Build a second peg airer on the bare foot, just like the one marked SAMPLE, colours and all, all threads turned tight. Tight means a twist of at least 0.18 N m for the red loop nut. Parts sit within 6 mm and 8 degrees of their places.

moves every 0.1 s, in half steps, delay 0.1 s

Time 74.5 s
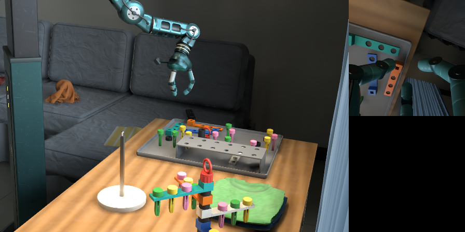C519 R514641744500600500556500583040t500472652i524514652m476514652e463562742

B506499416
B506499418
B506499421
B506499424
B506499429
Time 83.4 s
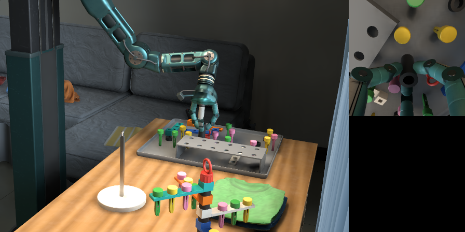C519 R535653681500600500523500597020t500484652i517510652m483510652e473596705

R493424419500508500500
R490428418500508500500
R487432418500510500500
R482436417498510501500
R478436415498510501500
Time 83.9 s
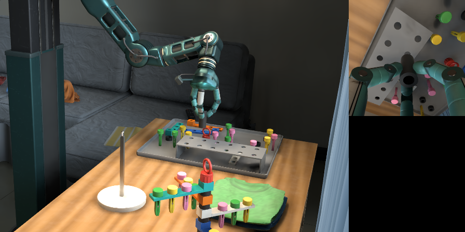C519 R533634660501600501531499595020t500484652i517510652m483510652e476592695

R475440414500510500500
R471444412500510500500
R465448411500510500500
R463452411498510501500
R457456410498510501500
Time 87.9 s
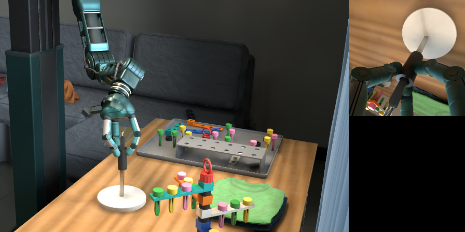C519 R471639575517588456566524572022t500483653i518510651m483510652e443601671

R502550499489500495500m512494494
R503548498m513494494
R502548496m513494493
R504548495497500500500m513494493
R504548495m514494493
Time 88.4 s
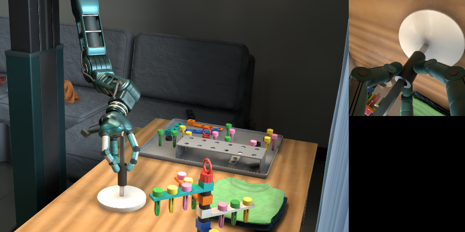C519 R471651576520583447567528569023t500483652i518510651m481511653e440604677

R504542495m514494493
R504526495i490494496m514494493
Rm514494493
Rm514494493
Ri490495497m514494493
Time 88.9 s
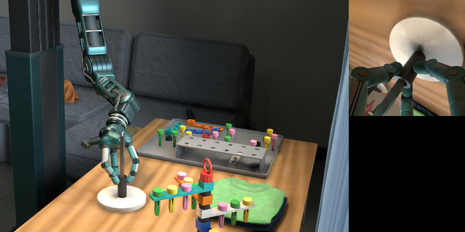C519 R471659576520582447566528569023t500483652i518510651m481511653e441604676

R504504495t500505498i492496498m511495495
R504506495t500502499i497499499m504498498
Rt500499500i501500500m499500500
Rt500499500m499501500
Rt500498500i502501500m499501500
R502496499t500498500i502501500m498501500
R500488500t500493500i505503501m495503500
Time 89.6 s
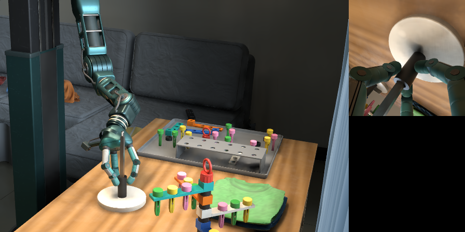C519 R472660576520582447567528569027t500481653i519511651m479512653e441604675

R498474504t500491500i508505501
R494460512
R487454534i503502501
R487456557i499499500m500500499
R511466566504496499500
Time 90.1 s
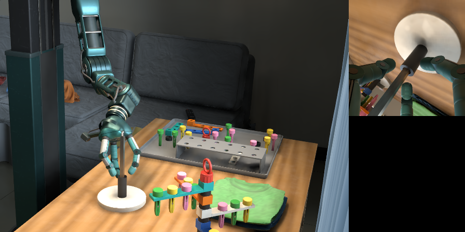C519 R471652579520582446567529569043t500472653i527516652m475515653e439606680

R546474563509492499500i498499500
R575482556513490498500
R589490551514488499500
R592492549514488499500
R592492555514488499500
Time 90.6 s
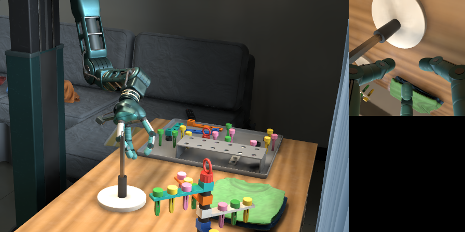C519 R483646595525585454562522575041t500471653i525515652m475514652e440608687

R588490560513488501500
R586490564513488501500
R583490566514488502500
R580490570514488502500
R576490574512488503500
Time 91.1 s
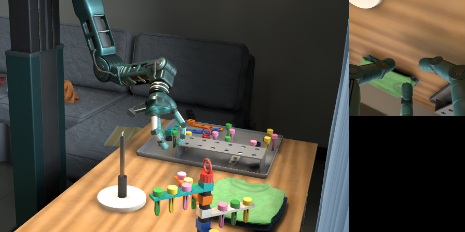C519 R507643612528590467553514583041t500471653i525515652m475514652e450605687

R572490576512490503500
R569490581512490506500
R567490585512488506500
R562490586512488506500
R559492588512490506500
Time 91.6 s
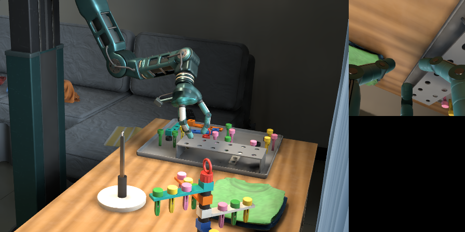C519 R526641633526594480544507589041t500471653i525515652m475514652e461601690

R556490591510490507500
R551490594509490509500
R546490595509490509500
R542492596509490509500
R537490599507488510500
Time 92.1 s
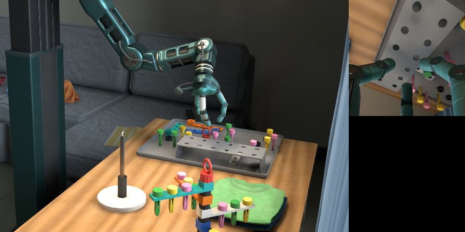C519 R540639658521597490536502593041t500471653i525515652m475514652e472596697

R534490601507488510500
R530490602507490510500
R523490604505490511500
R519492605504490512500
R516492607504490512500
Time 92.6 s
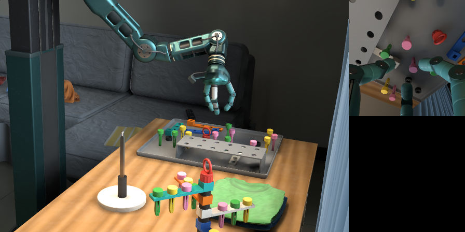C519 R549636685512599497526499596041t500471653i525515652m475514652e481589708

R510490606503490510500
R505490602503490510500
R503492589501492509500
R500494569503494508500
R500496537
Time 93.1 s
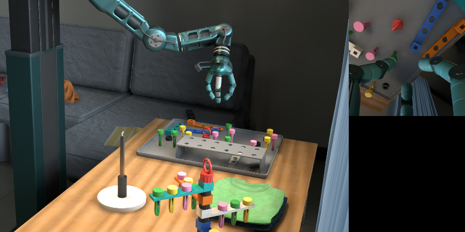C519 R551634713502600499518500598041t500471653i525515652m475514652e488582721

R500498510501498502500
hold
hold
R500502500
R500510500e500510500
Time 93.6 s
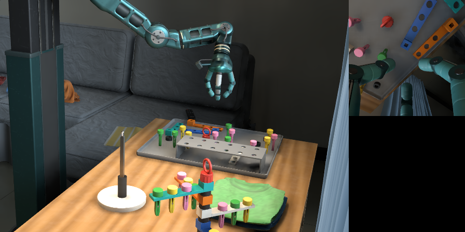C519 R551634717500600500516500599041t500471653i525515652m475514652e489580723

R500524500e500526500
R500540500e500540500
R500550500e500544500
R500554500e500544500
R500548500e500542500
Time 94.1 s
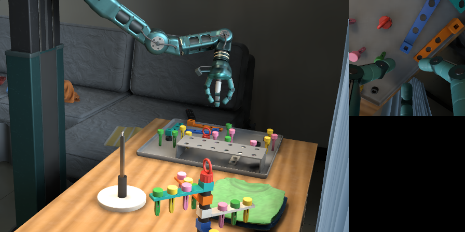C519 R551642717500600500516499599041t500471653i525515652m475514652e489587723

R500540500e500542500
R500538500e500542500
R500536500e500542500
R500522500e500534500
hold
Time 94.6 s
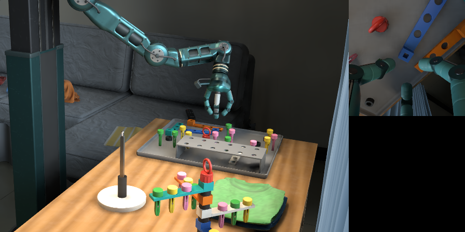C519 R551653717500600500516499599041t500471653i525515652m475514652e489598723

hold
hold
hold
hold
R500522500
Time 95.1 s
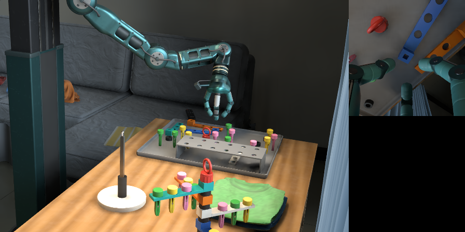C519 R551654717500600501516499599041t500471653i525515652m475514652e489600723

R500540500
R498550501498502501500
R500550503
R501546502
R502538499
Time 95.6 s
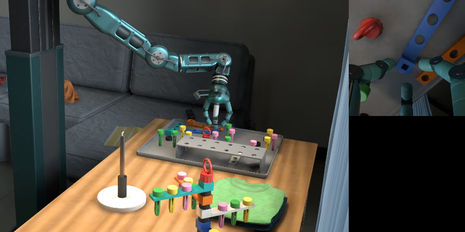C519 R551665718499600500517500599041t500471653i525515652m475514652e489599723

R500524500
hold
R500500500
hold
Rt500503500i498499500m502499500
Rt500506500i496497500m504498500
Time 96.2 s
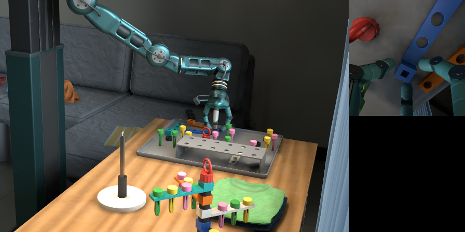C519 R551669718500600500517500599041t500471653i525515652m475514652e490598724

hold
Rt500506500i496497500m504498500
Rt500506500i496497500m504498500
Rt500506500i496497500m504498500
Rt500501499i499499499m501500499
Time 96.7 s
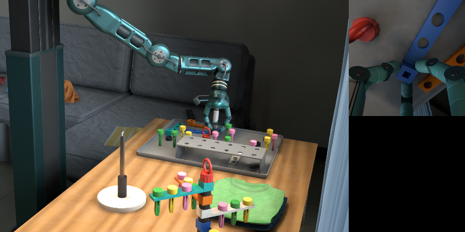C519 R551669718500600500517500599028t500480653i520512653m480512653e490598724

Rt500503498i494497497m505497497
Rt500506496i490494495m509495495
Rt500508496i488493494m511494495
Ri489494495
Rm511494496
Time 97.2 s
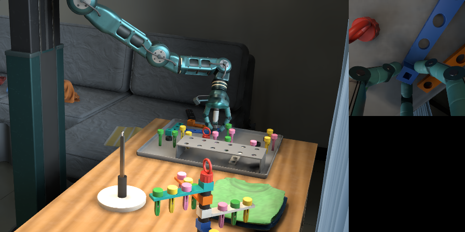C519 R551669718500600500517500599024t500482651i519511652m481511651e490598724

Rt500506498
hold
hold
R500470500
R499444496501502494500
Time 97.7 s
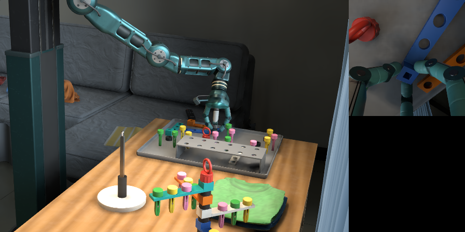C519 R551669718500600500517500599024t500482652i519511652m481511652e490598724

R502444482503514480500
R500458466505528466500
R497466455506536456500
R497470448506540451500
R497470445510542449500i489495495m511495495
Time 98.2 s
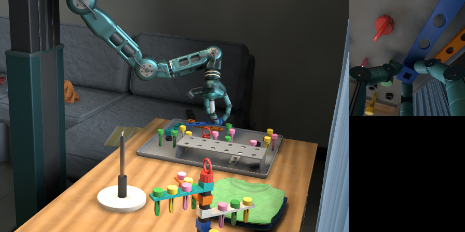C519 R552656710527596501535490593024t500482652i519511652m481511652e480610719

R499470444514544451500i489495495m511495495
R497470441515546452500i489495495m511495495
R497470438517546455500i489495495m511495495
R496468434521546458500i488495495m511495495
R494466427523548461500i488495495m511495495
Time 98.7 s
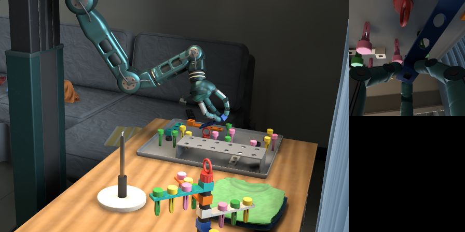C519 R552647694564576493558457569024t500482652i519511652m481511652e466622712

R490464425527550463500i488495495m511495495
R489466424529548464500i488495495m511495495
R487466421531546465500i488496495m511495495
R483466419533546464500i488496495m512495495
R480466418534546465500i488496495m512495495
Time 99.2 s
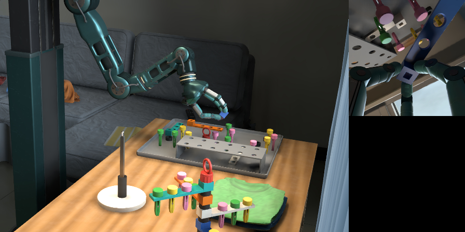C519 R550637673581555477559423525024t500482652i519511652m481511652e459625704

R476468416537546469500i488496495m512495495
R475466414539544469500i488496495m512495495
R472468414540544471500i488496495m512495495
R467470413542544472500i488496495m512495495
R462470414542544472500i488496495m512496495
